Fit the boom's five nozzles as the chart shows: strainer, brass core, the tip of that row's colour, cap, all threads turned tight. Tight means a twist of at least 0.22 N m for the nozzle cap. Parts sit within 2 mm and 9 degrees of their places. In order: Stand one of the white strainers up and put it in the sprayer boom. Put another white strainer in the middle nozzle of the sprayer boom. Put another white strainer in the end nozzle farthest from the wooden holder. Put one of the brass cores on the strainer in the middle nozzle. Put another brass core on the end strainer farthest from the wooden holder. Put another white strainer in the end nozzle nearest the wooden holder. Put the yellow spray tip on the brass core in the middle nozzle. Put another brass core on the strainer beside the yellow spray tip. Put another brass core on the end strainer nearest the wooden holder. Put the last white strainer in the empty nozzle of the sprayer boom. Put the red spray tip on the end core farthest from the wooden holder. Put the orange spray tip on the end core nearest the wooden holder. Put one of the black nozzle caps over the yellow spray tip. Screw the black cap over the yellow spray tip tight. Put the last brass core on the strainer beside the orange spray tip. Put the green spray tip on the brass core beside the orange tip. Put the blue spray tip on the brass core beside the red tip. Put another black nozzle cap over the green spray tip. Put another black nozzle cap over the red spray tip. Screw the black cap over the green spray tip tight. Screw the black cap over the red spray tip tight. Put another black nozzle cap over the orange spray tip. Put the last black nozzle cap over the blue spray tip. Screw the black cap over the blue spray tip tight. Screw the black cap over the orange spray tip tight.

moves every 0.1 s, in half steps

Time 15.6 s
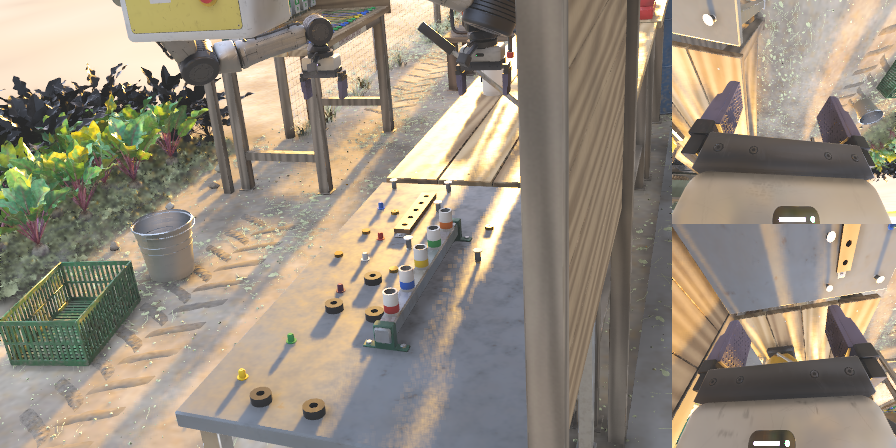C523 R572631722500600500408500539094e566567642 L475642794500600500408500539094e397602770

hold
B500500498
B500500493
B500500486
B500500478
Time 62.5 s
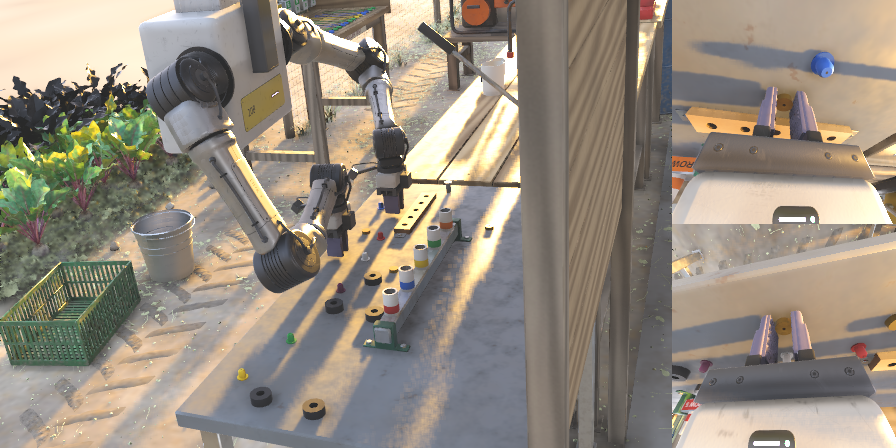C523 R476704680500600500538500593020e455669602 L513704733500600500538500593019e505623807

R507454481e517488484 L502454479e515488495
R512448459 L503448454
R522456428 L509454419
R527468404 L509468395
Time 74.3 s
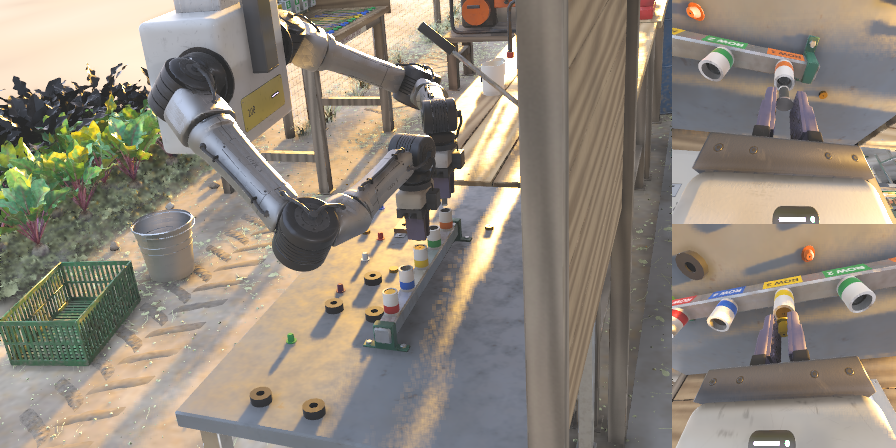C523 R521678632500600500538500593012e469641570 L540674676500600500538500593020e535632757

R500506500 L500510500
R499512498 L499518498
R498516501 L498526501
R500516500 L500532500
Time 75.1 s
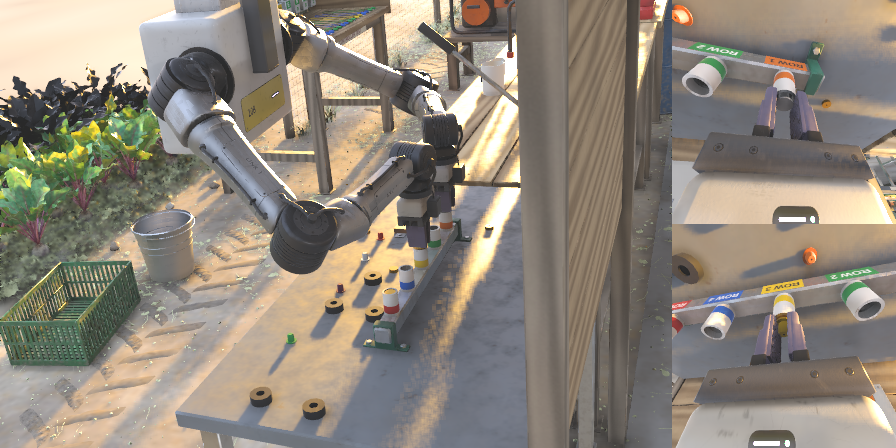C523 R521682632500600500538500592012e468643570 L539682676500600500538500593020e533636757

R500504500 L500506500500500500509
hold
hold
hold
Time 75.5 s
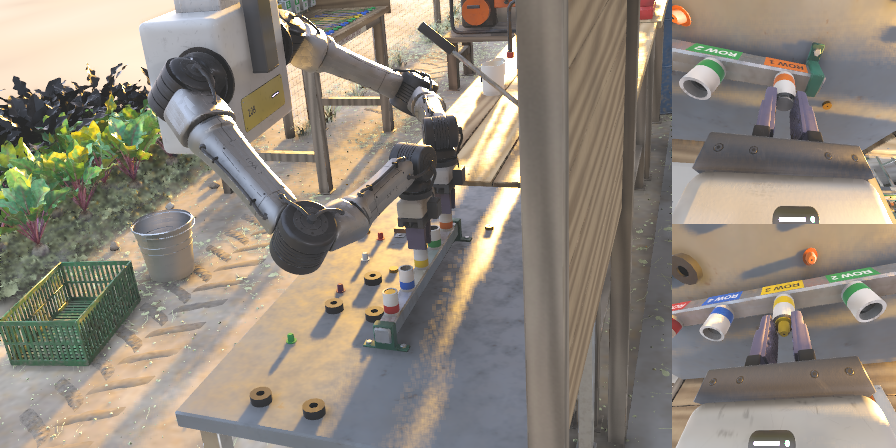C523 R521683632500600500538500592024e468643570 L539683676500600500538500593020e532636757

hold
hold
hold
R500498500 L503498501
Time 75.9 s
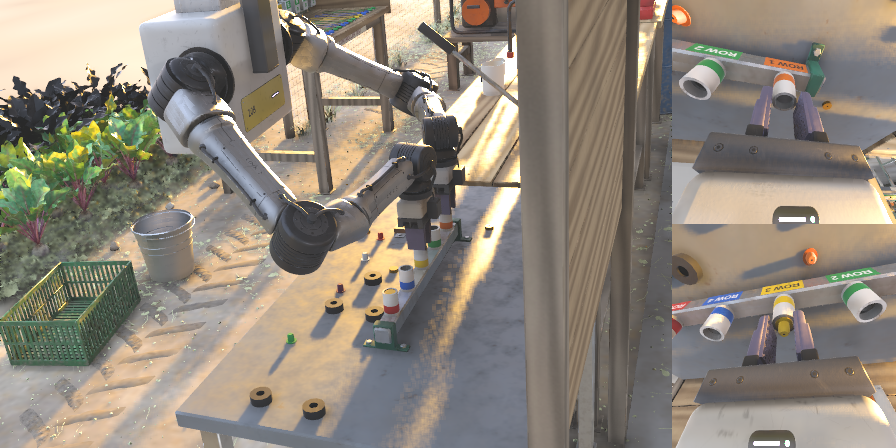C523 R521683632500600500538500592024e468643570 L539683676500600500538500593029e532636757

R500484500 L510490507
R497468503500500500509 L522482514500500500504
R489456518 L538484526
R476460539e522482505 L553496539
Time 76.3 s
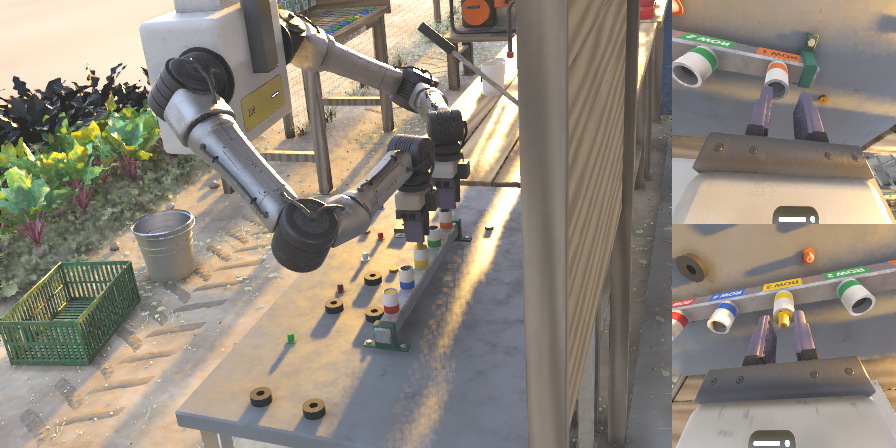C523 R520678632500600500538500592024e469642570 L542681677500600500538500593029e533634760

R464494556e524490513 L561516547
R460534562e512514525 L564532548
R461566560e496538535 L560546545
R464576552e488542536 L558552544
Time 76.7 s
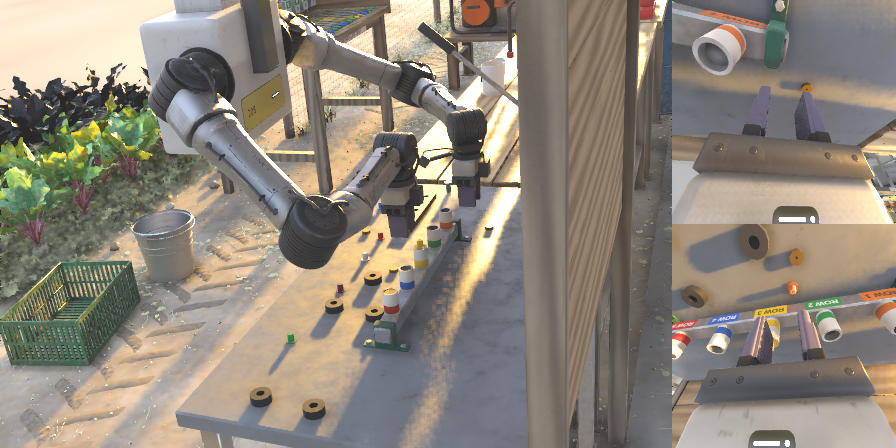C523 R513681645500600500538500592033e472644575 L557686688500600500538500593033e532632765

R471574542 L551550538
R476562535 L543542531
R483544525 L532530521
R488530517 L521520512
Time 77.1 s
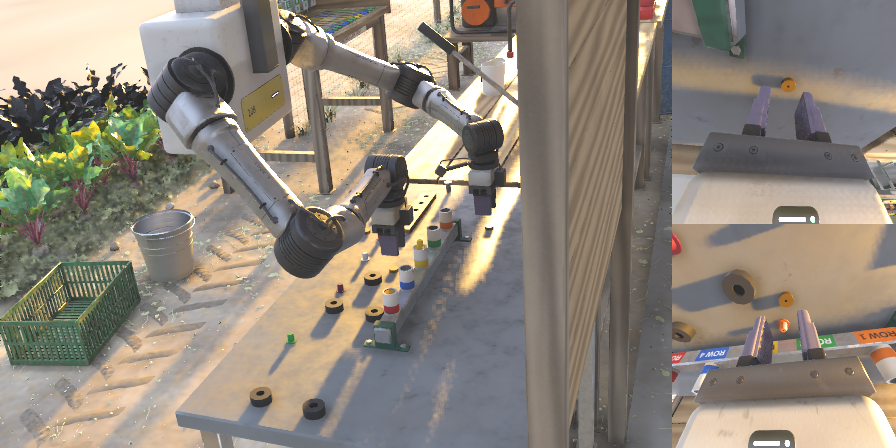C523 R507695653500600500538500592033e469651581 L566695695500600500538500593033e531633767

R494514507 L510510507
R499504503
L500500500
hold
hold
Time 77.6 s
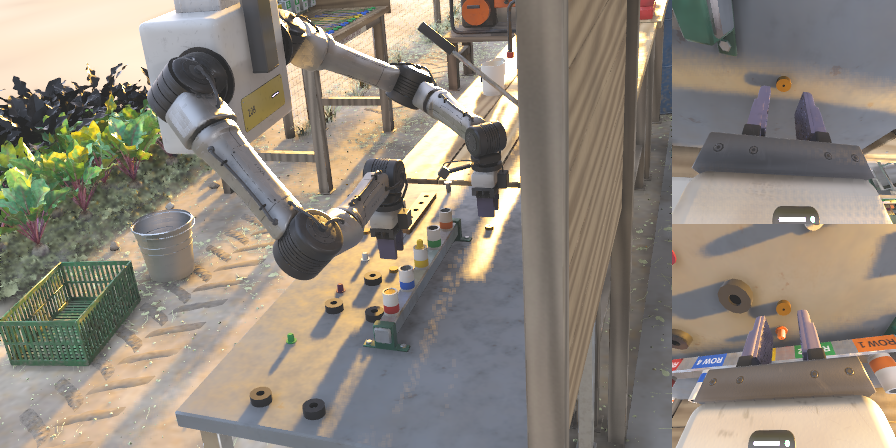C523 R507696654500600500538500592033e468652582 L567696696500600500538500593033e531633767

hold
R499516498 L500514500
R499532498 L500530500
R499540498 L500540500
R498538501 L500540500e498510490
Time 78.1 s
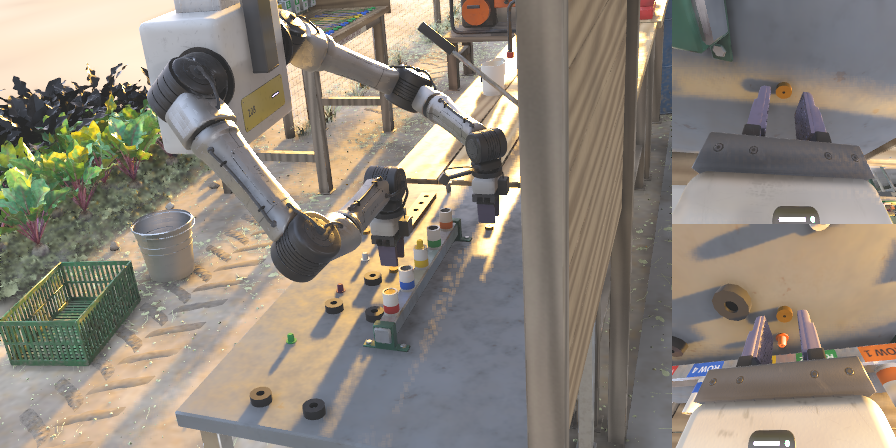C523 R507702654500600500538500592033e467653582 L567701695500600500538500593033e530636765

R501530502 L500530500
R503520501 L500520500
R500510500
hold
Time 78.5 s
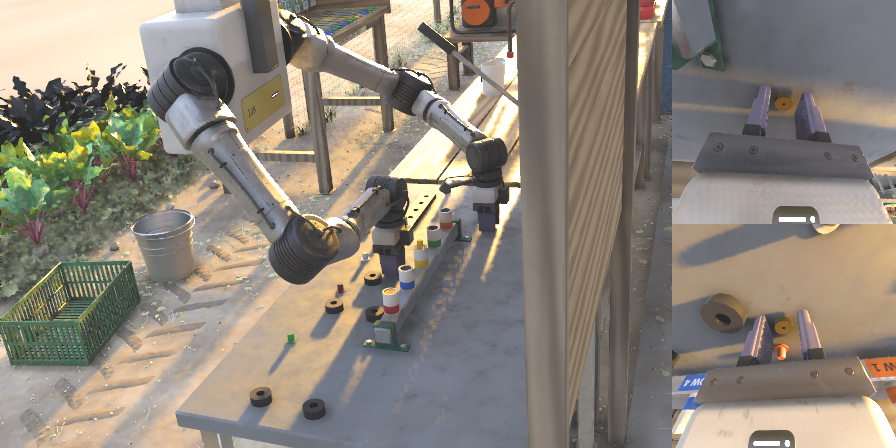C523 R507706654500600500538500593033e466655583 L567706695500600500538500593033e530637764

L500500500
R500500500500500500484 L500500500500500500484
hold
hold
hold
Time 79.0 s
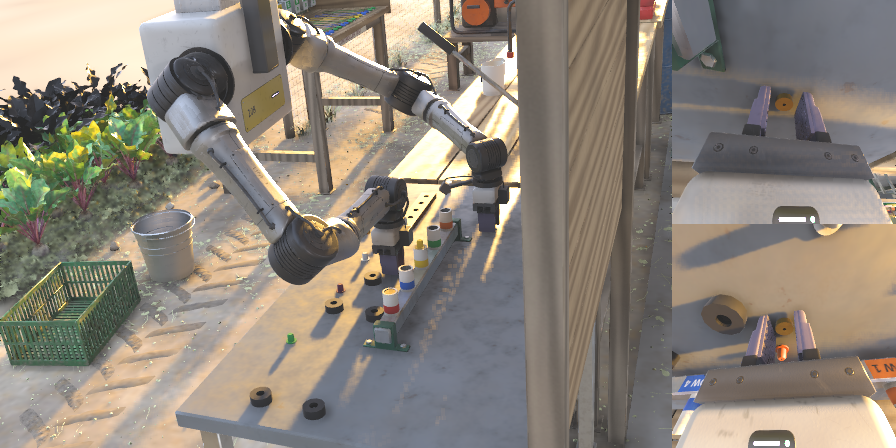C523 R507706654500600500538500593022e466655583 L567706695500600500538500593031e530637764

hold
hold
R500496500 L500498500
R500484500500500500496 L500484500
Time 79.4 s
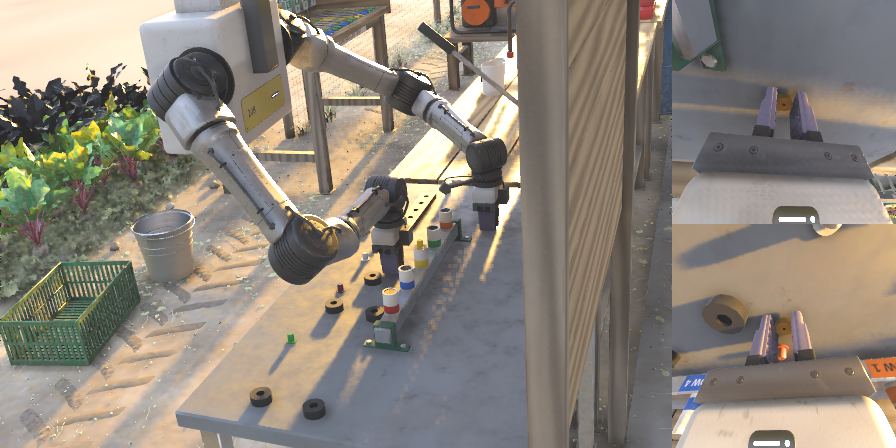C523 R507706654500600500538500593020e466655583 L567706695500600500538500593020e530637764

R501468497 L499466498500500500496
R503448488e511478482 L490446493
R505434473e513468470 L477432484
R508428446 L456426467
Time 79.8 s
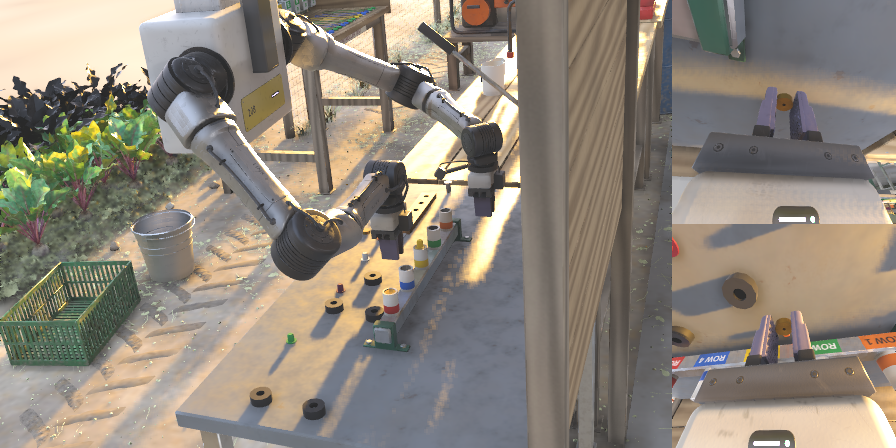C523 R507695650500600500538499593019e468651579 L564694693500600500538500593020e531633767

R509432423 L439426453
R508434413 L427432446
R509440410 L426438444
R512456402 L430458448
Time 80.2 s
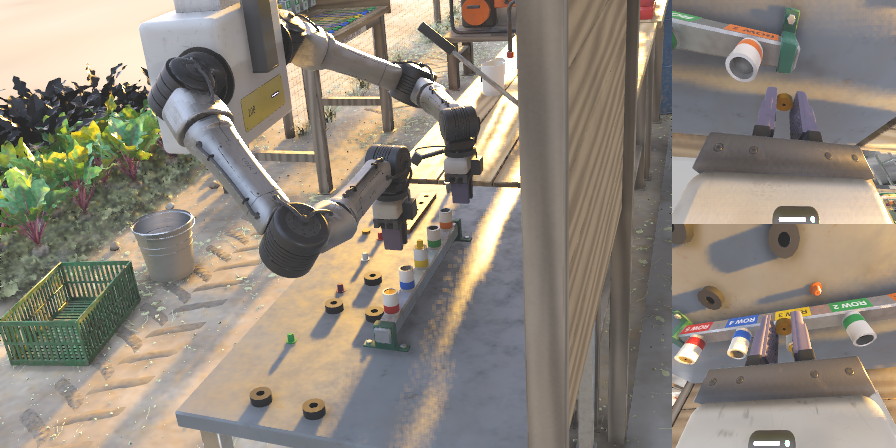C523 R509683635500600501538499593019e464642566 L551682684500600500538500593020e533632763

R512476398 L437478454
R509488405 L448494464e505508472
R508494422 L465498476
R509496443 L486498489
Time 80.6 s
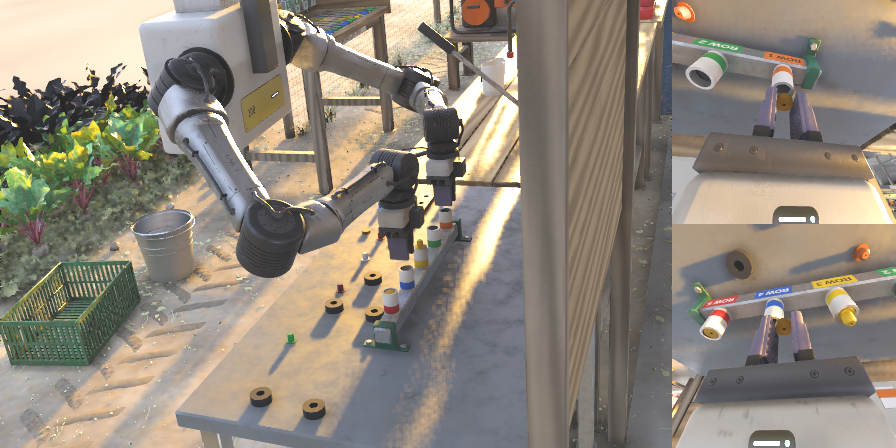C523 R511679615500600500538500593019e456635555 L540679676500600500538500593020e534634758

R507498462
R502500481 L500500500
hold
hold
hold
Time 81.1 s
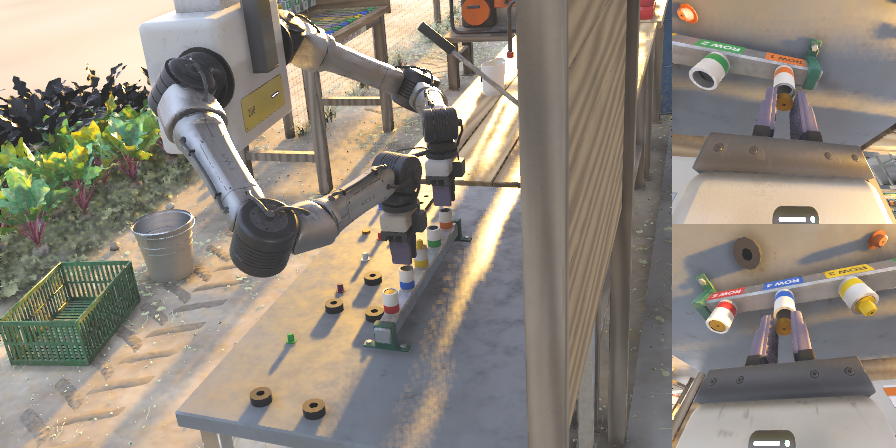C523 R512679610500600500538500592019e454633552 L540679676500600500538500593020e534634757

hold
R500512500 L500512500
R501522502 L500522500
R499524503 L498524501
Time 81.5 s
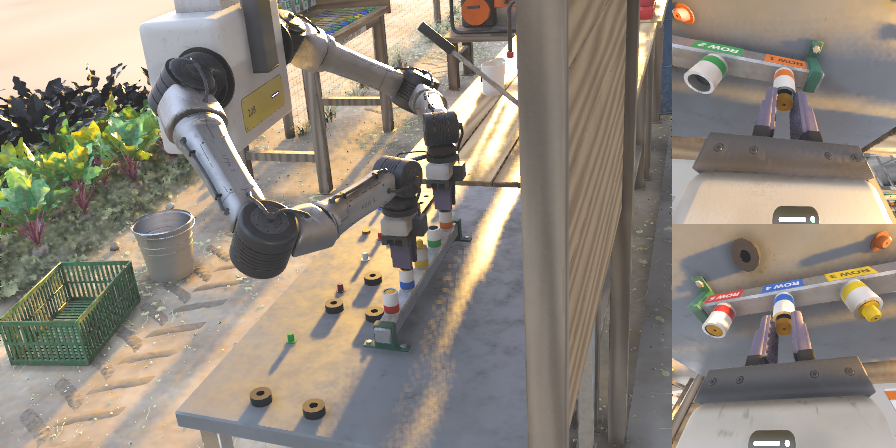C523 R512682610500600500538500593019e453634553 L540681676500600500538500593020e533635757

R500516500500500500510e501500502 L500518500500500500510
L500510500500500500509
hold
L500500500
